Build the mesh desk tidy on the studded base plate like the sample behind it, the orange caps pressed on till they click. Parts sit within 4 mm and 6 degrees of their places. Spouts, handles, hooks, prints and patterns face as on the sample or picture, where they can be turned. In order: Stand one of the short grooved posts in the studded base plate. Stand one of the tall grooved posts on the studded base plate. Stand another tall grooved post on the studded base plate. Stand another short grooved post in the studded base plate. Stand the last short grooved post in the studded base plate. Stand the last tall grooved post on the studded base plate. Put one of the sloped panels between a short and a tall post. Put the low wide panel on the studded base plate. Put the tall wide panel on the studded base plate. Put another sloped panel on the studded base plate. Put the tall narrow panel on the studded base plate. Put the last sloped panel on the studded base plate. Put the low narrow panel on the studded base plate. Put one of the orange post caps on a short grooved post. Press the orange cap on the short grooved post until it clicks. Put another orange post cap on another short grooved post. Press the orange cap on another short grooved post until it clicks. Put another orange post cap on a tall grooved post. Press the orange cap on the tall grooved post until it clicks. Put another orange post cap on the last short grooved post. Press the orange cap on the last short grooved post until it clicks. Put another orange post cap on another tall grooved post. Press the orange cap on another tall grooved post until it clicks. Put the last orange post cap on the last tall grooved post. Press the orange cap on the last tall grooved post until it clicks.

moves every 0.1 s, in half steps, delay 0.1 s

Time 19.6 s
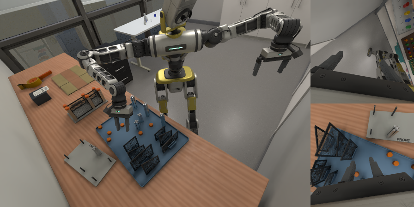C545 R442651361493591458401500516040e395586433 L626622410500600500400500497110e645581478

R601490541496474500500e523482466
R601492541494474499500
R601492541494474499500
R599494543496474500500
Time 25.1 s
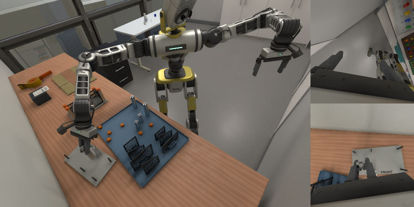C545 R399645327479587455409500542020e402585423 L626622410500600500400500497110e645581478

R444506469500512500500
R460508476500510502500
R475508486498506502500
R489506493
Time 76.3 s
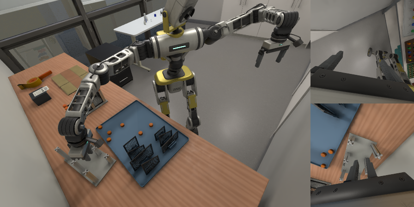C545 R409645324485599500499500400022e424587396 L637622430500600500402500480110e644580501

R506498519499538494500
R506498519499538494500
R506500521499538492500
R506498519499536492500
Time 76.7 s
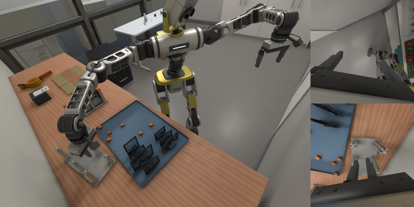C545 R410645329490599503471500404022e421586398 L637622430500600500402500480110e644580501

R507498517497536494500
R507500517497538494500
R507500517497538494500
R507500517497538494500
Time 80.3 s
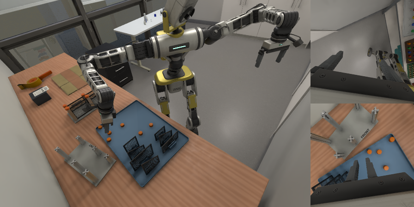C545 R418648360469594486461501592022e396590429 L637622430500600500402500480110e644580501

hold
R498500502500500500500
hold
R500500500
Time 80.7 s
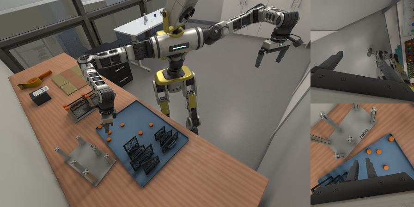C545 R418648361469594487462500592022e396590429 L637622430500600500402500480110e644580501

R500500500500502500500
R500504500
R500504500500502500500
hold
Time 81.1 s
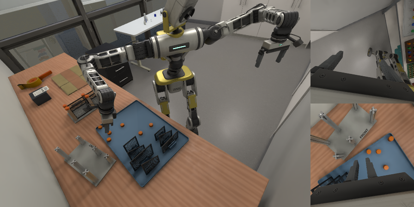C545 R418649361469594487463500593022e396590429 L637622430500600500402500480110e644580501

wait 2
B500500501
B501500502
B501500504
B502500506
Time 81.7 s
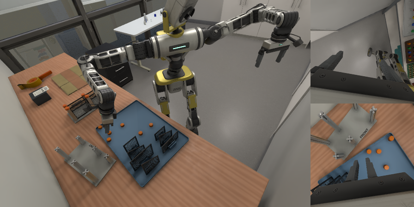C545 R418649360469594487463500593022e397590428 L637622430500600500402500479110e644580501

B502500508
B502500510
B503500511
B503500512
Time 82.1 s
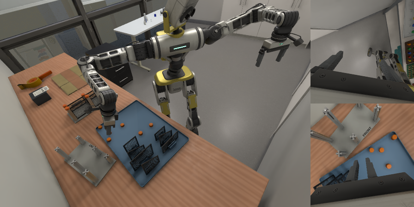C545 R421649357469594486461500592022e398590424 L638622432500600500403500477110e644580503

B503500513
B504500515
R500500502 B504500516
B504500516
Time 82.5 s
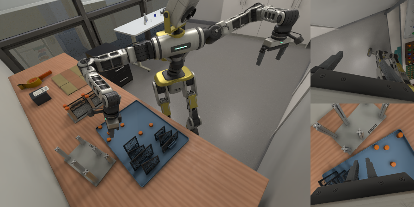C545 R426649352469594485457500590022e401590418 L641622436500600500404500473110e643580507

B504500517
B505500517
B505500518
B505500518
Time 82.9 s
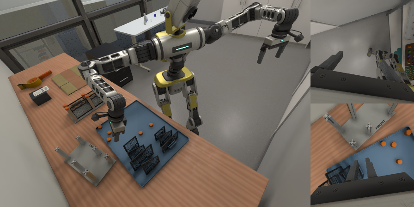C545 R433649346470594484452500588022e404590411 L643622440500600500405500468110e642580511

B504500518
B504500517
B504500516
B504500516
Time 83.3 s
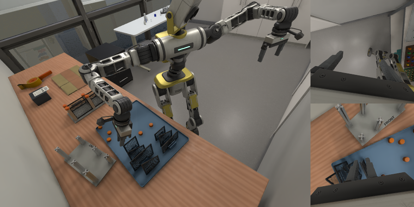C545 R441649340471594482448500585022e409590403 L646622445500600500407500463110e641580516

B504500515
B504500514
B503500513
B503500512
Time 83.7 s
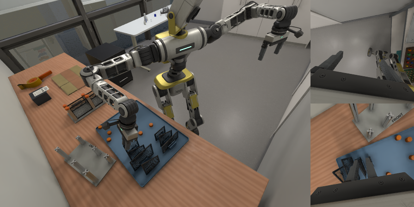C545 R448649335472594481444500583022e413590397 L648622449500600500409500459110e639580520

B503500510
B502500508
B501500507
B501500505
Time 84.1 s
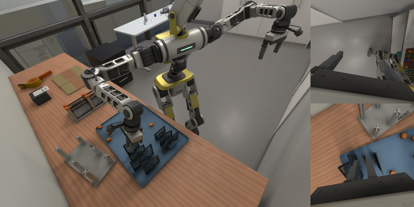C545 R453649332472594480442500581022e416590392 L649622452500600500410500456110e638580523

B501500503
hold
hold
hold
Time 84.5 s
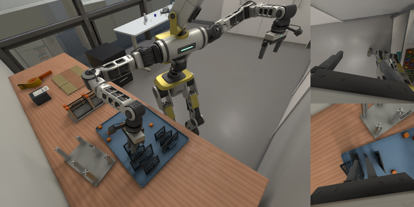C545 R454649331473594480441500580022e417590391 L649622453500600500410500455110e638580523

hold
hold
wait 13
B500500503
B500500516
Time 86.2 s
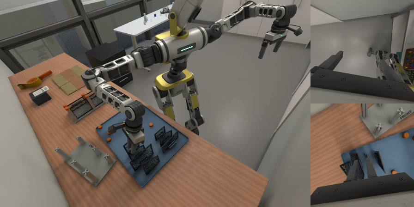C545 R454649331473594480441500580022e417590391 L649622453500600500410500455110e638580523

B500500534
R504500500 L502500502 B500500548
B500500551
L500500502 B500500544
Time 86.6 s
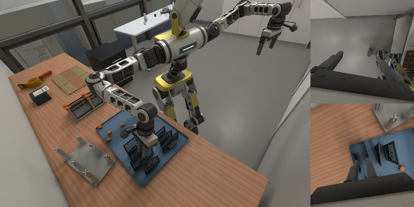C545 R470649325475594477432500574022e424590382 L651622467500600500416500446110e633580534

B500500528
R498500500 L498500498
R496500500
L500500498
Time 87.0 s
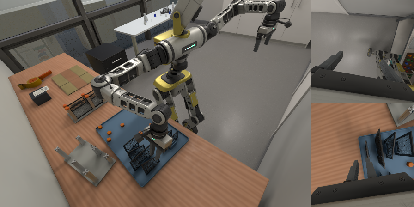C545 R480649322477594475428500569022e433590374 L650622477500600500420500440110e627580544

hold
hold
hold
R492496499500502500500
R484494501500504500500
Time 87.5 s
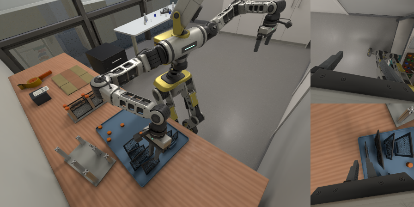C545 R480649322477594475428500569022e432590374 L651622476500600500420500441110e627580543

R472506500500506500500
R466522499500508500500
R472530500
R484526501500504500500
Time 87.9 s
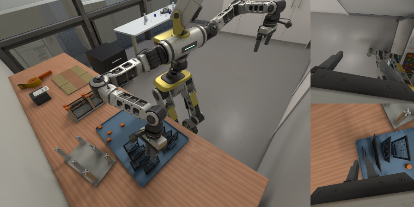C545 R475650322476594476431500572022e430592377 L651622476500600500420500441110e627580543

R494518501
R498512500
hold
hold
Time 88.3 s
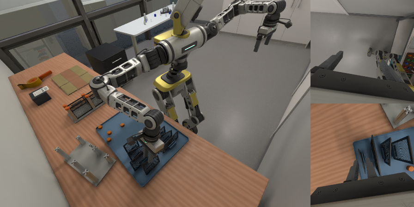C545 R472655322475594477432500573022e429593378 L651622476500600500420500441110e627580543

hold
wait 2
R504514500
R506528501500498502500
R504540502
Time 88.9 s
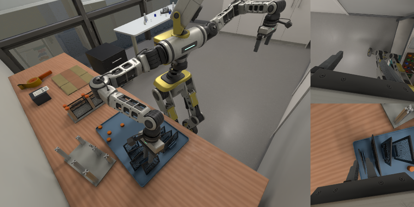C545 R473656322475594477432500573022e429593377 L651622476500600500420500441110e627580543

R504542500
R502534500
R500522500
hold
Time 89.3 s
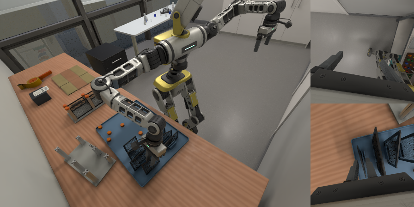C545 R474664322475594477431500573022e431593375 L651622476500600500420500441110e627580543

R500502500
R500500500500500500478
hold
hold
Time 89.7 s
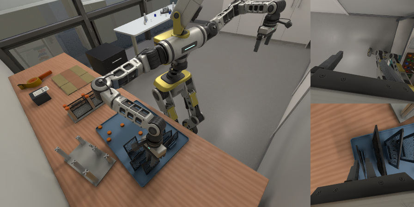C545 R473665322475594477431500573004e431593375 L651622476500600500420500441110e627580543

hold
hold
hold
R500470502
